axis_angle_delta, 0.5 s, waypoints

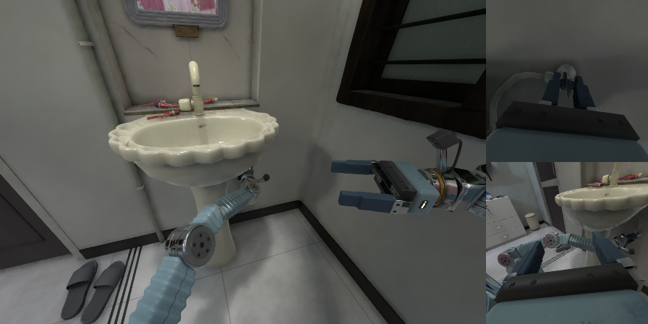R 262 -297 776, 55 83 -11, 83 -55 4, 94. L 773 -250 520, 98 -20 -1, 1 8 -100, 28. Camera 59 -28 980, 83 -24 -51, -28 -96 0

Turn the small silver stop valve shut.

right position: 0.0 0.0 0.0; rotation: -0.80 -0.56 0.23 0.1
left position: -0.1 0.1 0.1; rotation: 1.00 0.03 0.00 19.8; gripper: 0.0
